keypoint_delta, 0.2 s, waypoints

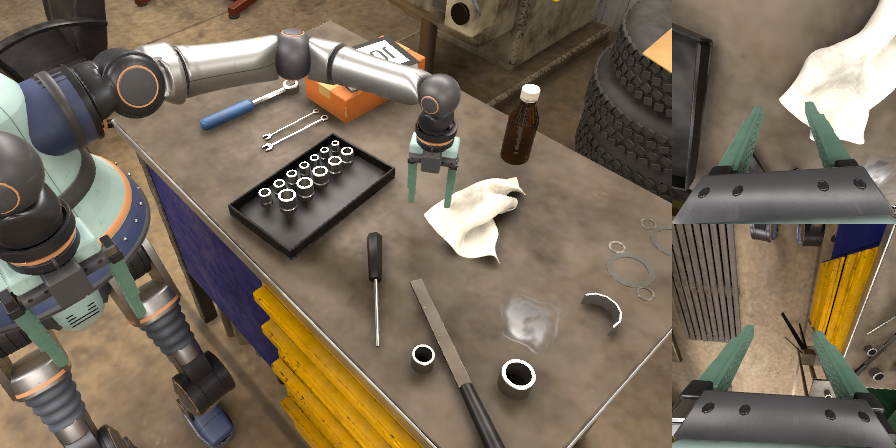R -280 515 329, 0 100 0, 76 0 65, 80. L 147 753 756, 1 100 -1, 96 -2 -27, 56. Camera 1651, -3 73 68, 100 4 0

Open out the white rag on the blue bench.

R500500500 L506532500499500497501500503
